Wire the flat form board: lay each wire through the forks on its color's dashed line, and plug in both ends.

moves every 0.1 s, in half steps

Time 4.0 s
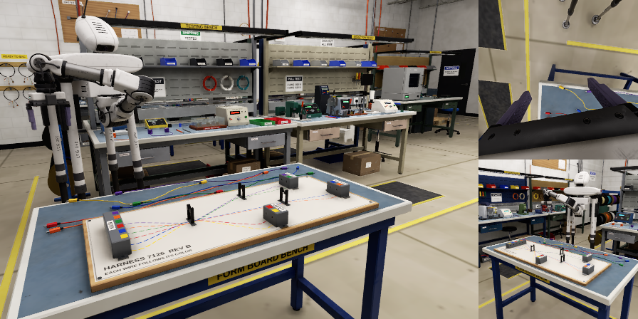C514 R322539547500600501565499576110e400505583

hold
B502501500
B509505499
B518510497
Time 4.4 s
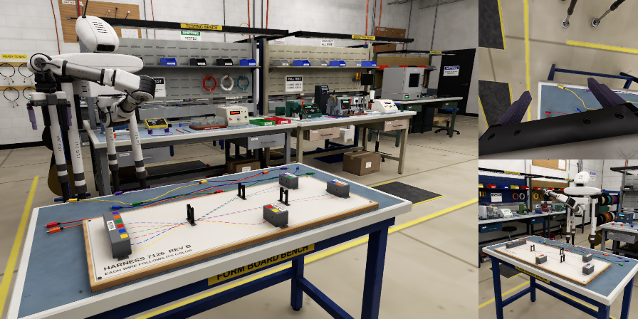C514 R323539546501600501566499575110e401505583

B527516495
B535520494
B542524494
B549528493
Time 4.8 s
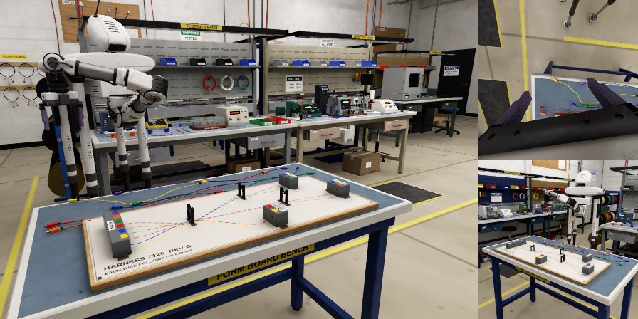C514 R336539543500600501567499574110e415505578

B554531492
B558533491
B560534490
B561534490
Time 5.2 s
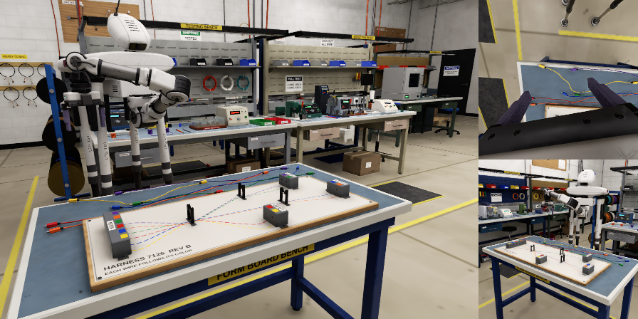C514 R360539536500600501569499573110e439505569

B561534491
B560534491
B557533491
B553530492
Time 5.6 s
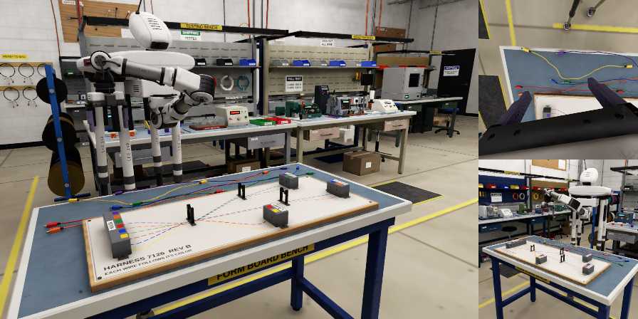C514 R387539528500600501571499571110e465505559

B547526493
B540523494
B532519494
B525514496
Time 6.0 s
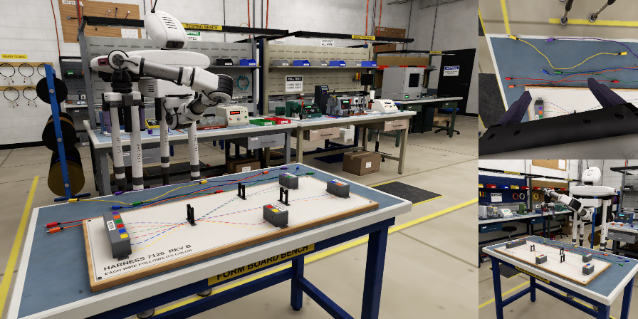C514 R402539522500600501572499569110e482505552

B516509498
hold
hold
hold
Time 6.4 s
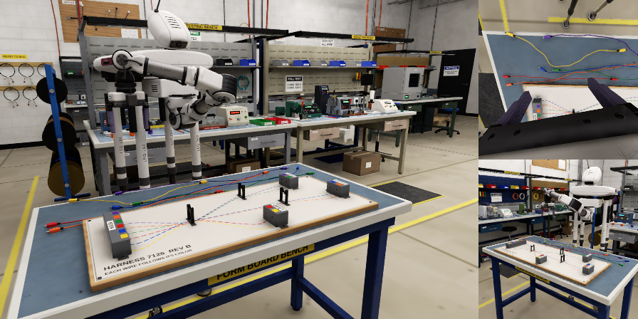C514 R405539522500600501572499569110e486505551

hold
hold
hold
hold
hold
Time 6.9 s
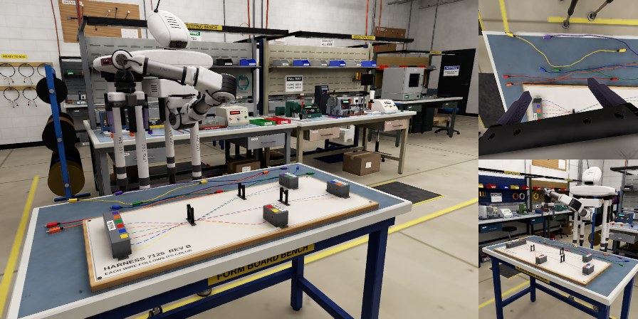C514 R405539522500600501572499569110e486505551

R495514493502490502460
R489530489503480506460
R484544482503472508460
R483550480503468510460
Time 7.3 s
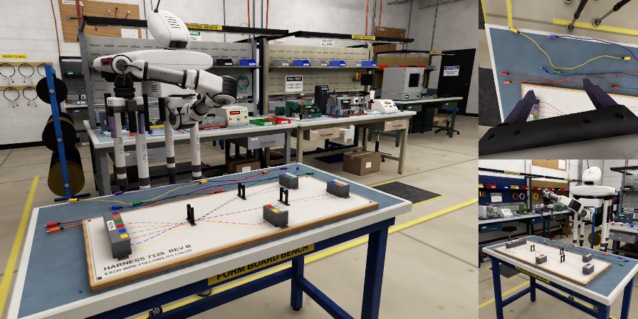C514 R403544519497600502563500578086e486507550

R481552477504464513460
R479554477504462513460
R479554475504462513464
R479554475504464513500
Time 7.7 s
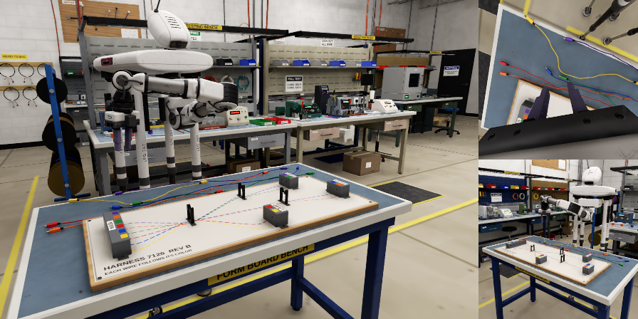C514 R399556514488599503540502592028e487512548

R481554475504464513500
R481558477505464511500
R479566477505464511500
R479576475503464510500
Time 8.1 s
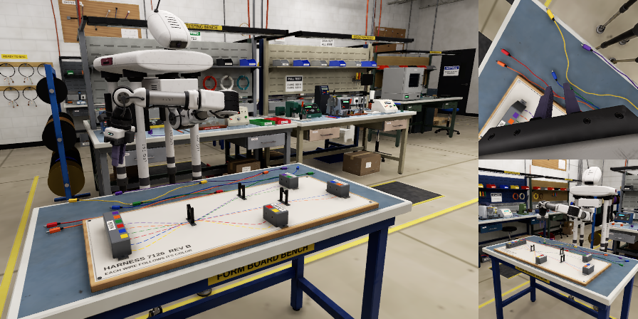C514 R395568509479598502514501599021e488519546

R484588480503472510500
R491592489501482506500
R497578496
R498556498
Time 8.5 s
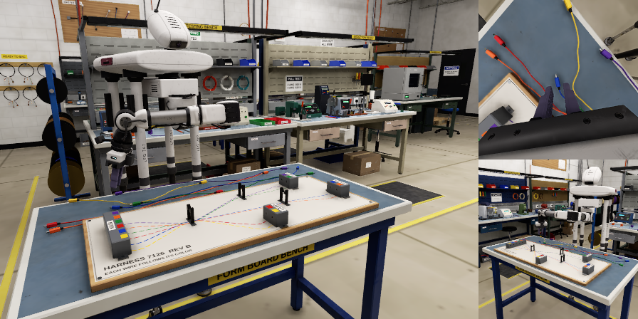C514 R392585506475597500500500600021e489528545

R500530500
hold
hold
hold
R500500500
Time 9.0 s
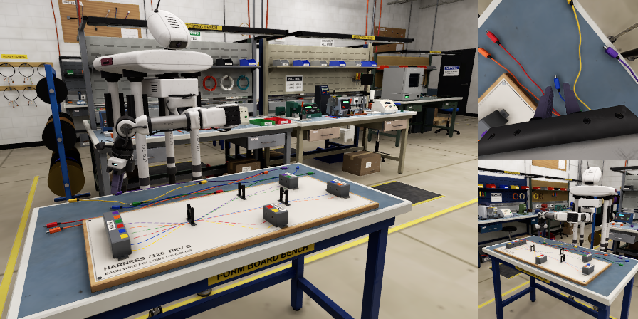C514 R392590506475597500500500600021e489529545

hold
hold
R501518496
R501536494
R501550494
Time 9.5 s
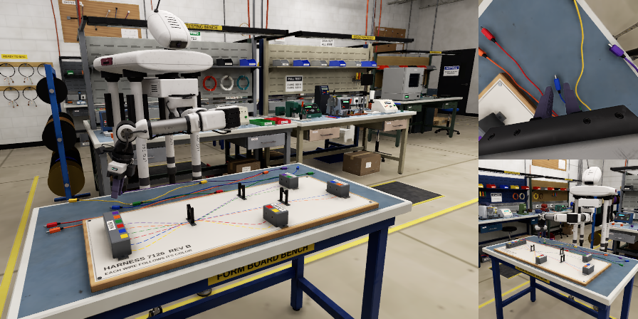C514 R392594506475597500500500600021e489531544

R501554494
R503548496
R500536498
R500518498
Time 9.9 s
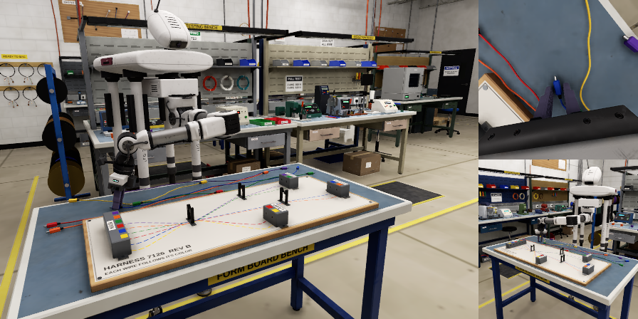C514 R393604505475597500500500600021e488536544

hold
hold
hold
R500500500500500500479
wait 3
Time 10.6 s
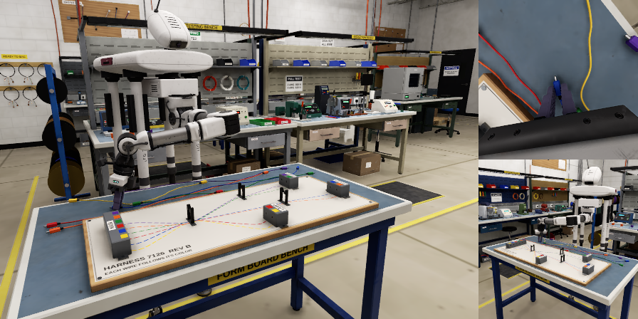C514 R393604505475597500500500600011e488536544

hold
hold
R500484500
R500458500
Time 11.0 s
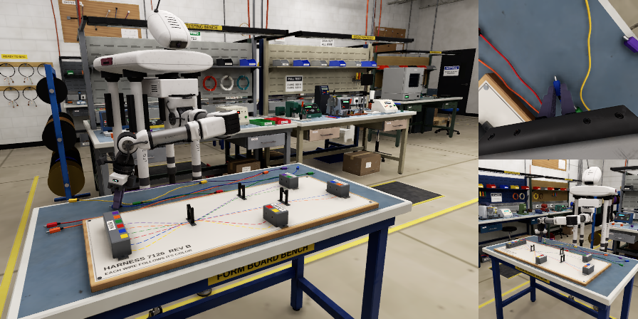C514 R393603505475597500500500600011e488536544

R502428500
R506406499
R524404489500496500500
R551420476502490500500
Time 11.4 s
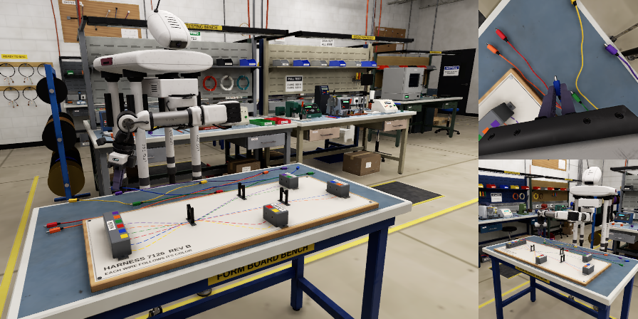C514 R396583503475597499498501600011e490527546

R577448464502484500500
R595476456500482500500
R601494451500480500500
R603502451500480500500
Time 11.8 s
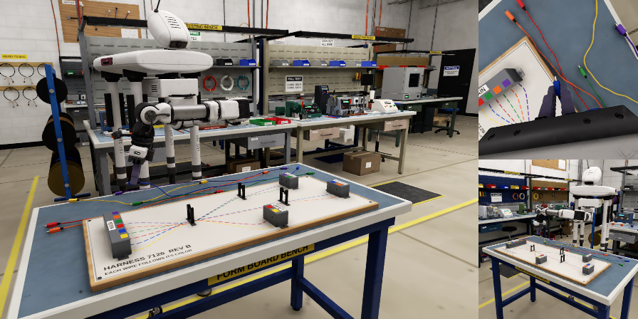C514 R416579494474597496484500599011e498525554

R603504451500480500500
R603502451498480500500
R603502451498478500500
R603502451500478498500
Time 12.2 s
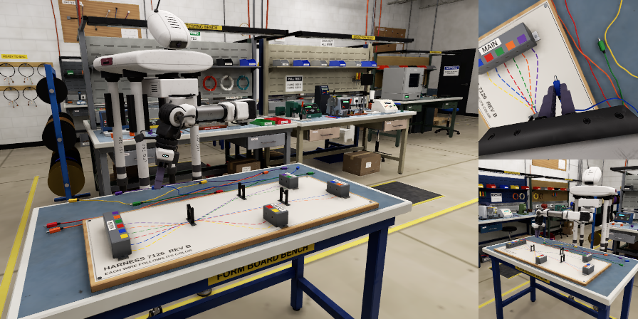C514 R438579484475596492469500595011e504527561

R603502451500480498500
R605500451500480500500
R592504445500480500500
R569510436500480500500
